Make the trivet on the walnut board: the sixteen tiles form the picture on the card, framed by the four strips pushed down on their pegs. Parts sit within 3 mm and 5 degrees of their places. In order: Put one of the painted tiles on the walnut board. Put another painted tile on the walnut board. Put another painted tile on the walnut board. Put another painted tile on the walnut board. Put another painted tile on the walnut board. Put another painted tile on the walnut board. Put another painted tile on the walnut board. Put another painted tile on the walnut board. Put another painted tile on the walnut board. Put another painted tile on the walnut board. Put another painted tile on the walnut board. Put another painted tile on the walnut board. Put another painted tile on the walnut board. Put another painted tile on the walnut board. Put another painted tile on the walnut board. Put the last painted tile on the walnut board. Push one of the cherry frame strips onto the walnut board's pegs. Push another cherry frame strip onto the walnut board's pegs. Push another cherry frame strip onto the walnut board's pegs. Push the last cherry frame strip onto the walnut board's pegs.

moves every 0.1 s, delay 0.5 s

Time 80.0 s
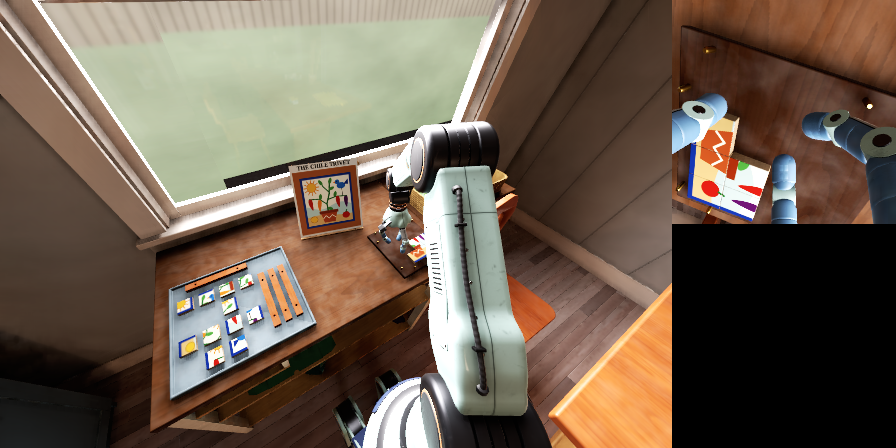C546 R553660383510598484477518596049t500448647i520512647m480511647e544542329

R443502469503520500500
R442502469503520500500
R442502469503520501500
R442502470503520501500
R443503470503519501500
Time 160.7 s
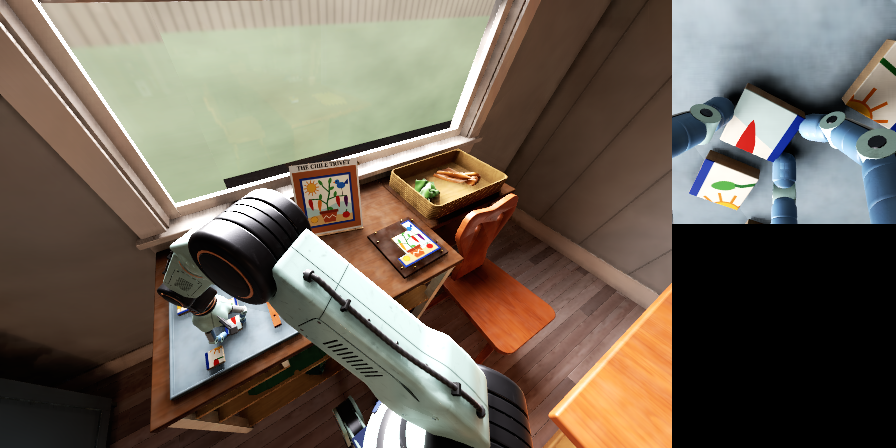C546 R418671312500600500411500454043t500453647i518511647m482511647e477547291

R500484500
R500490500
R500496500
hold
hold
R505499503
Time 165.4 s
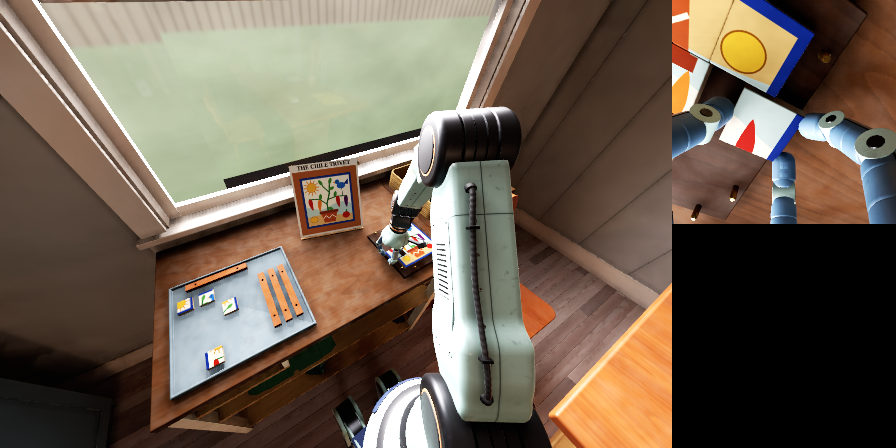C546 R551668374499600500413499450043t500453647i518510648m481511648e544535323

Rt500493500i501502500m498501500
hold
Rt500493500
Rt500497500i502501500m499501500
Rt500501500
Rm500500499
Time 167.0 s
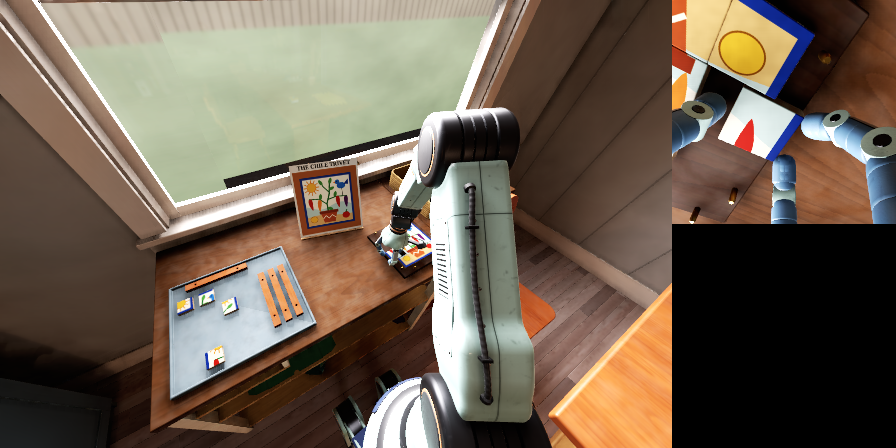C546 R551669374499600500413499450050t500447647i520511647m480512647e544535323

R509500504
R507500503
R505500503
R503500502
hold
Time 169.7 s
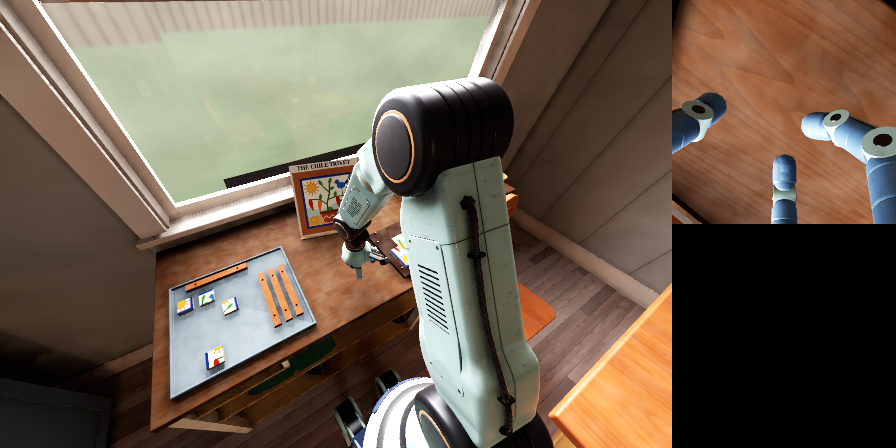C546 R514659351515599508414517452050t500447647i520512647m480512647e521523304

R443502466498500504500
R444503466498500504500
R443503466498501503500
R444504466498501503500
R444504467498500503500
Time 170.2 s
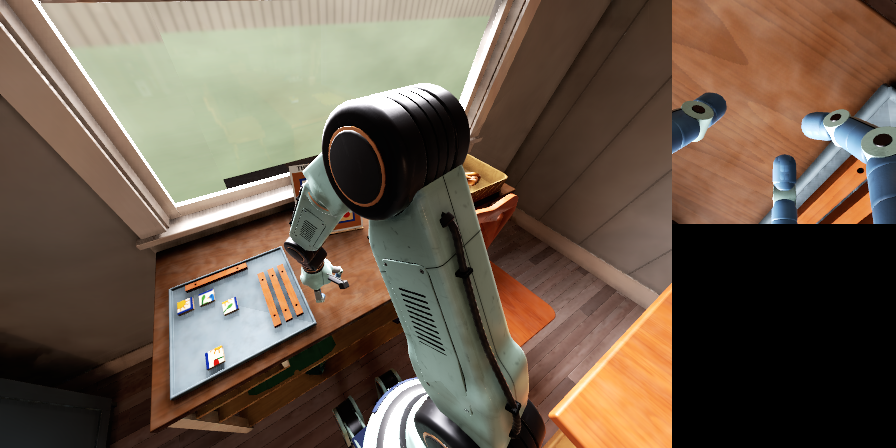C546 R487660335511599507413513452050t500447647i520512647m480512647e511523298

R443504466498500503500
R443504466498501504500
R445505467498501504500
R447505468498500503500
R454505473498500503500
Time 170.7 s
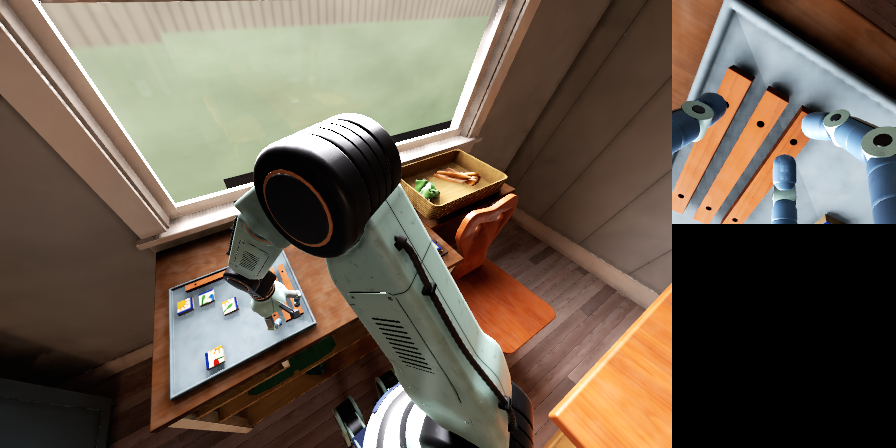C546 R456661316507600504412508453050t500447647i520512647m480512647e497528291

R464504479
R474503485
R482502489499500502500
R490502494
R495501498
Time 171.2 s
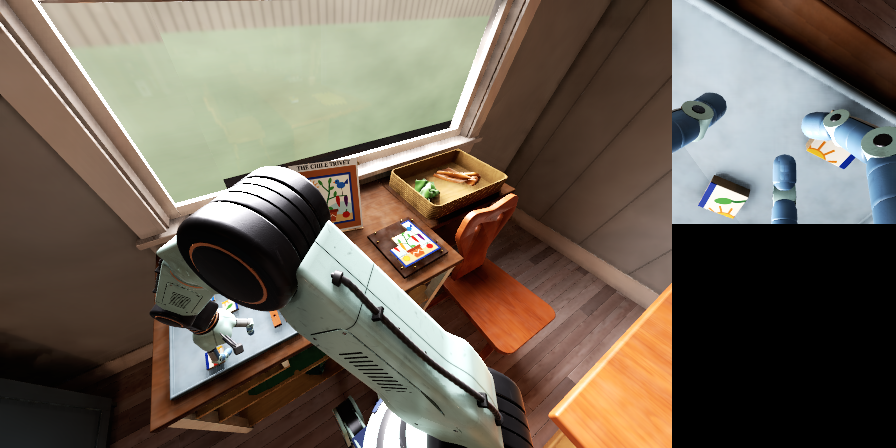C546 R423664297502600501411503454050t500447647i520512647m480512647e479539282

hold
R499500500
hold
hold
R501506500
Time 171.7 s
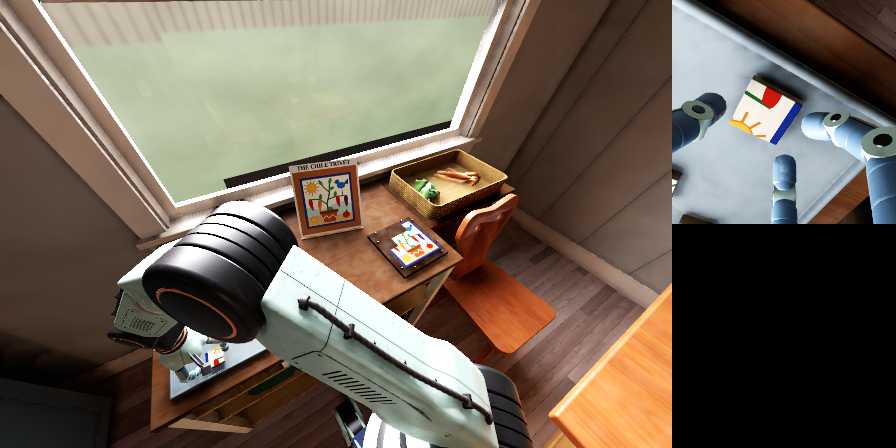C546 R412665290500600500411500454050t500447647i520512647m480512647e475543280

R501512500
R500513501
R499511501
R500507500
R501504499
R500502500
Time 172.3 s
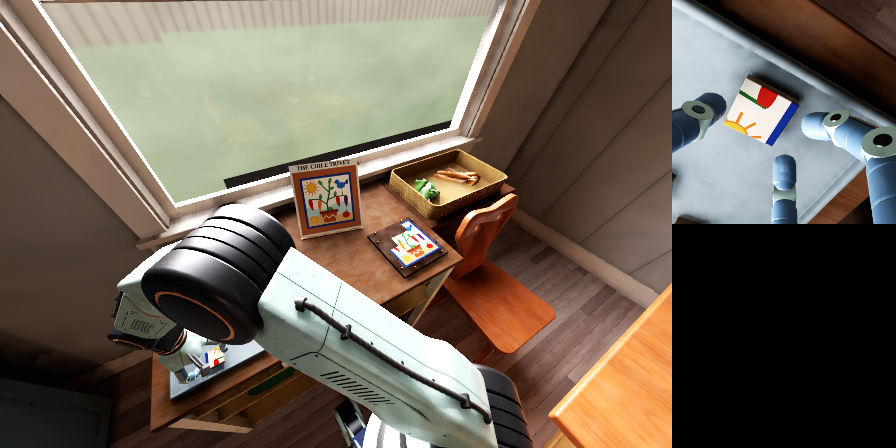C546 R411667290500600500411500454050t500447647i520512647m480512647e474544280

R500501500
hold
Ri499500500
Rt500507499i498499500m502499500
hold
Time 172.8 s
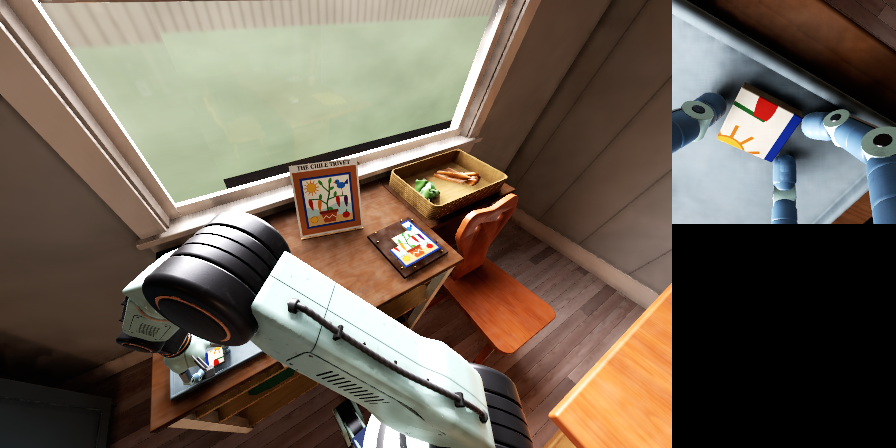C546 R411671290500600500411500454050t500447647i520512647m480512646e472546280

Rt500506500
Rt500504500i498499500m501498500
hold
Ri499498500m501497500
hold
Rm500496500
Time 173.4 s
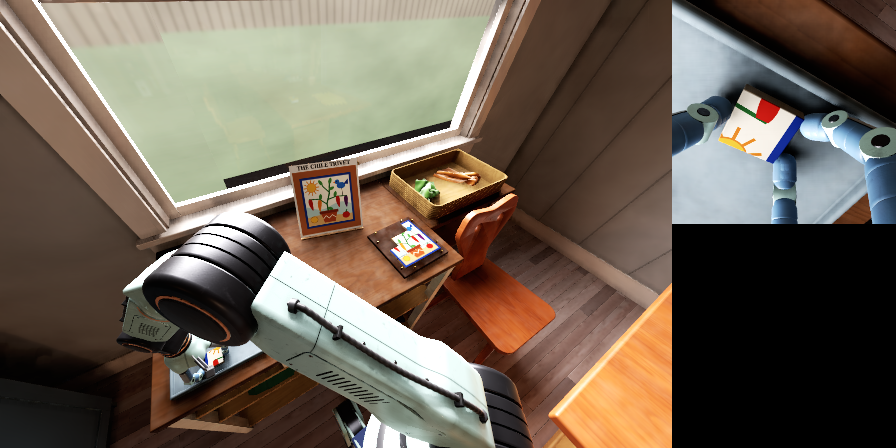C546 R411671290500600500411500454045t500452646i519511647m482511647e472547280

Ri499497500
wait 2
R500495500
R500489500
R500485500
R500484500
R500490500
R500497500
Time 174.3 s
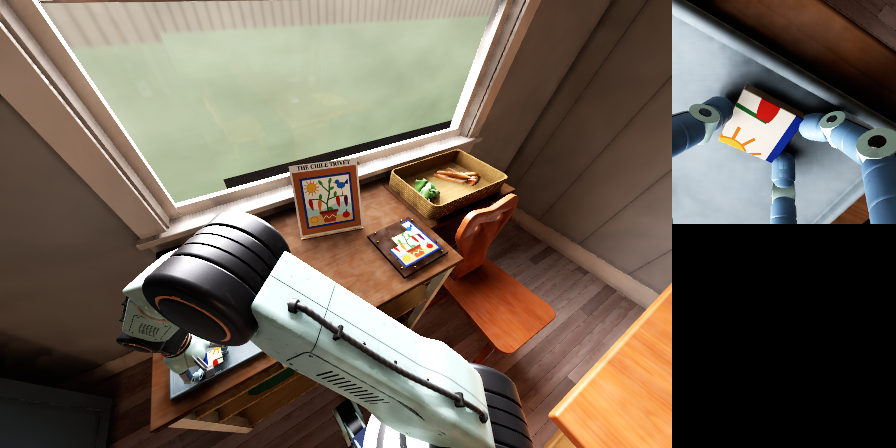C546 R411671290500600500411500454044t500452646i518511647m481510647e472546280

hold
hold
R504499504
R510498508
R519497514
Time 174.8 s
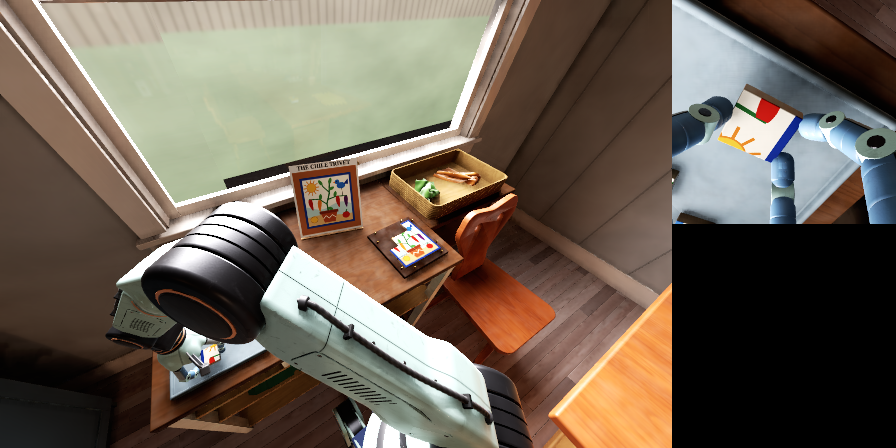C546 R411665290500600500411500454044t500452646i518510647m481510647e475543280

R529497520
R540497528
R548496534
R551496537500499500500
R550497536
R552497537500499499500
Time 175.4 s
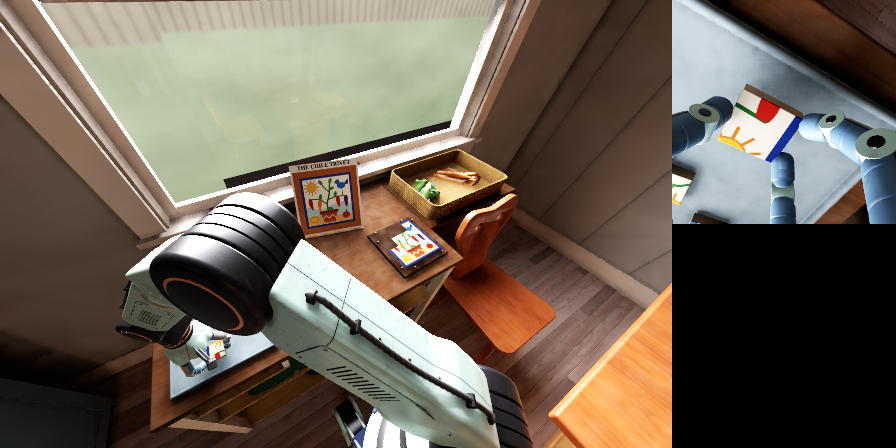C546 R418664295499600500411499454044t500452646i518510647m481510647e480538283

R551497537
R552498537
R552498537500499499500
R551498537
R552499537
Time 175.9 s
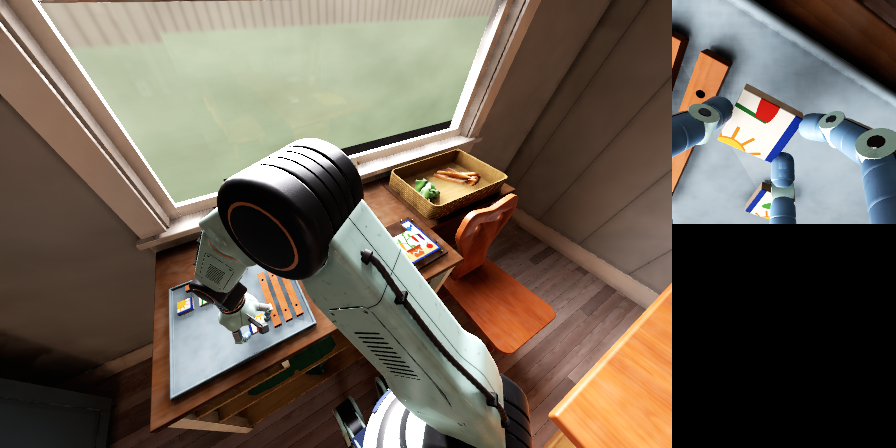C546 R444662313499600499412499453044t500452646i518510647m481510647e495529292

R550499537
R551500537500499500500
R551500537
R552500538
R550501536501499499500
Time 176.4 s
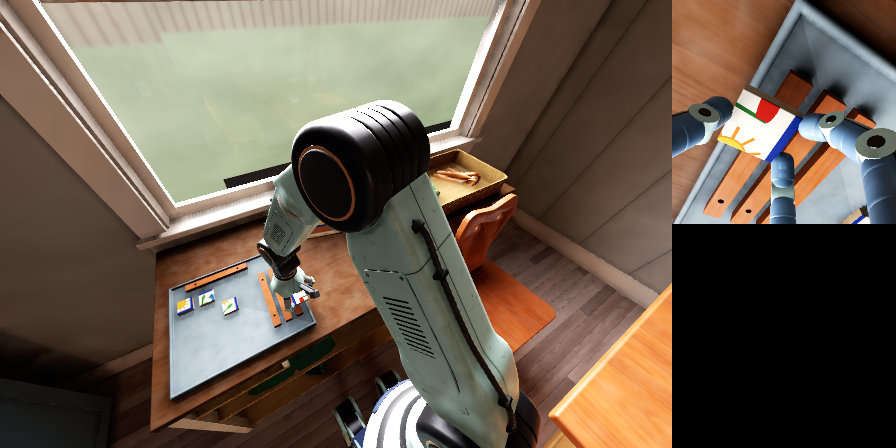C546 R473661333499600499413499452044t500452646i518510647m481510647e509525300

R551501537
R551501537
R550502537500499499500
R551502538
R550502536
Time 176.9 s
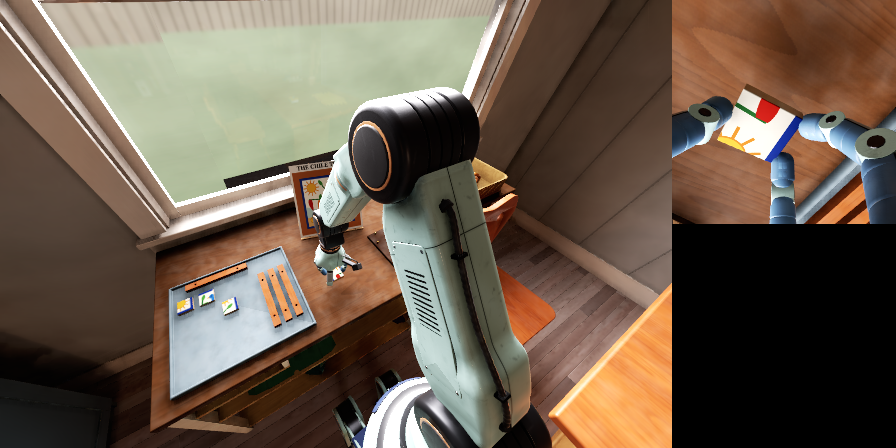C546 R501661353498600498413498451044t500452646i518510647m481510647e522526309

R542502531
R533502524
R523502517
R515502511500499500500
R509501507
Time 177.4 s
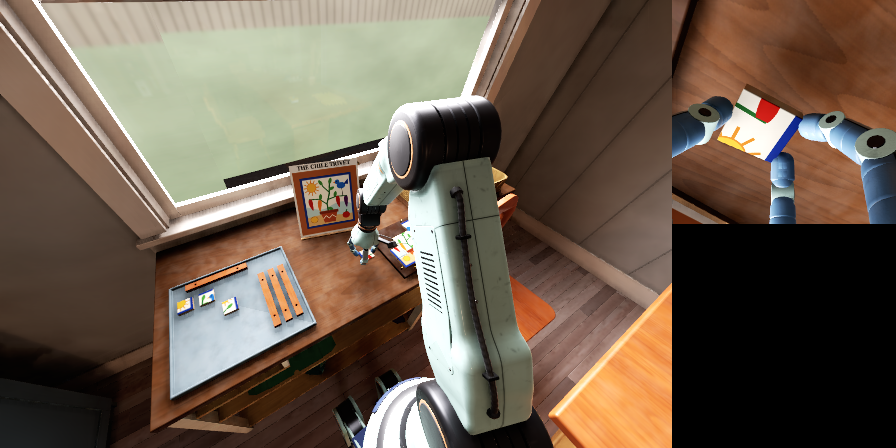C546 R527661371498600498414498449044t500452646i518510647m481510647e533531318

R504501504501500499500
hold
R500500500
hold
hold
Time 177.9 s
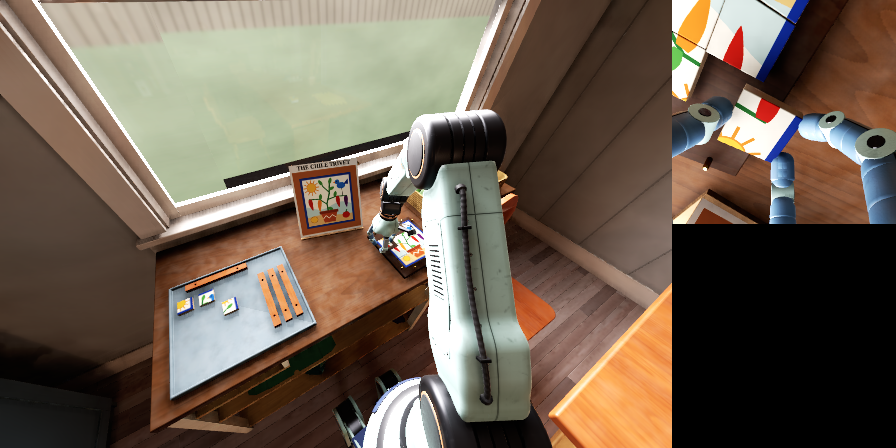C546 R544663383498600498414498449044t500452646i518510647m481510647e541537325

R501505500500500501500
R501510500
R501511500
R500510500
R500507500
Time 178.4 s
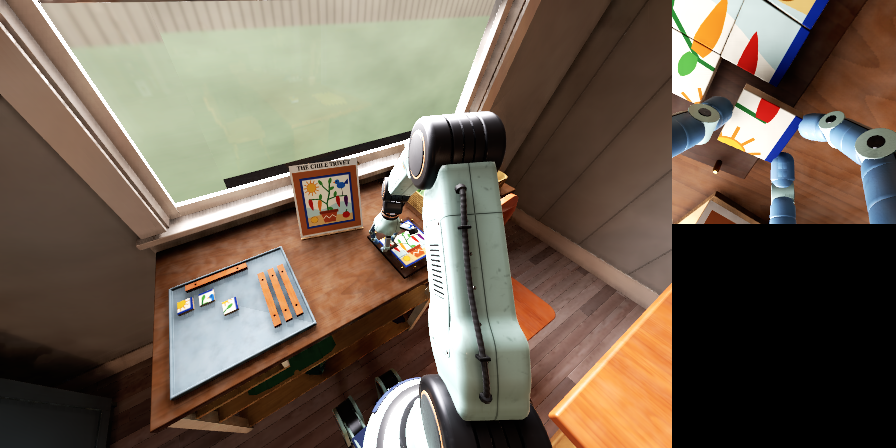C546 R545663384499600499414499449044t500452646i518510647m481510647e541537325

R500504500
R500502500
hold
hold
R500500499
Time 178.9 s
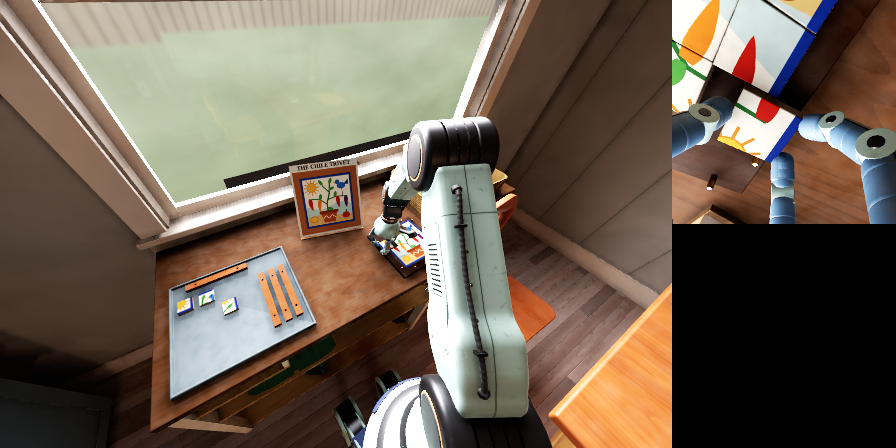C546 R545668384498600499414498449044t500452646i518510647m481510647e541539327

hold
R500500500
Rt500495500i502501500m499502500
Rt500493500m499503500
Rt500493500m500504500
Rt500497500i502501500m499502500
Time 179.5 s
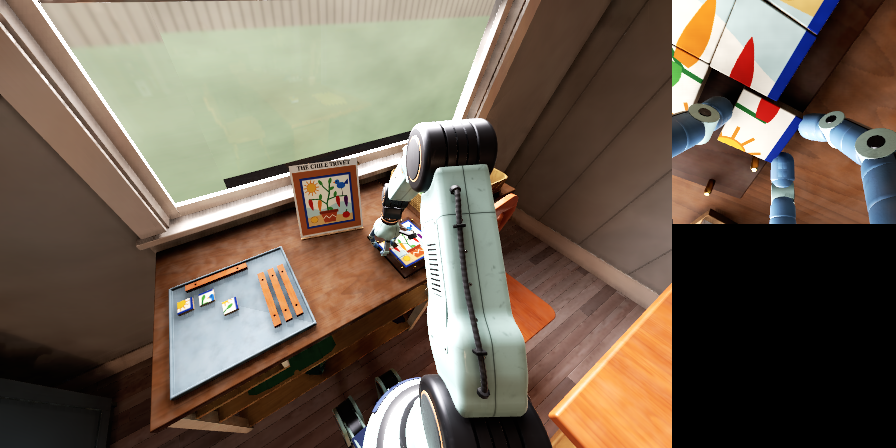C546 R545669384498600499414498449044t500452646i518510647m481510647e541540327

Rt500501500m499500499
Ri500500499m499499499
Rt500502500m500499499
Rm500499500
hold
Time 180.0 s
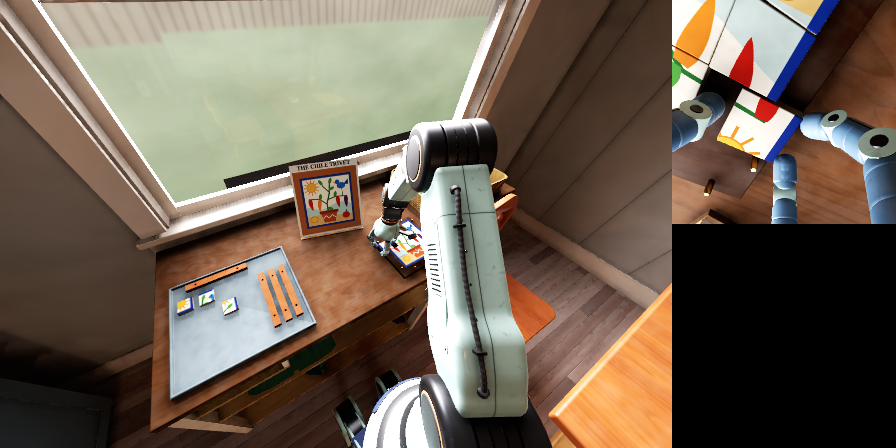C546 R545669384498600499414498449051t500446646i520512647m480513647e541540327

hold
R500499500504501493500
R501498499508502486500
R502498500508501486500
R505499503507500488500
R508499504505500493500
R508499504
R508500503500500499500
R505500503
